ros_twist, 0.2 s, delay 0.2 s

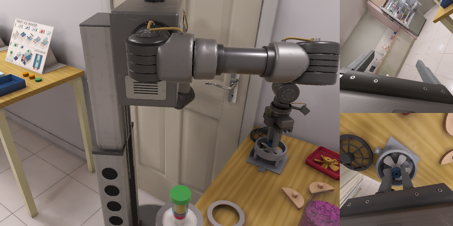R 482 -38 85, 0 0 -100, 30 -95 1, 23. L -278 238 212, -87 -50 -2, -15 30 -94, 110. Base. Camera 168 -881 679, -6 86 -51, 100 8 1

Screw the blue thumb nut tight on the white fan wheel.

right_twist: {linear: {x: -0.004, y: 0.001, z: 0.000}, angular: {x: 0.04, y: -0.01, z: -2.10}}
right_gripper: {position: 0.000}
left_twist: {linear: {x: 0.000, y: 0.000, z: 0.000}, angular: {x: 0.00, y: 0.00, z: 0.00}}
left_gripper: {position: 0.110}
cmd_vel: {linear: {x: 0.000, y: 0.000}, angular: {z: 0.00}}
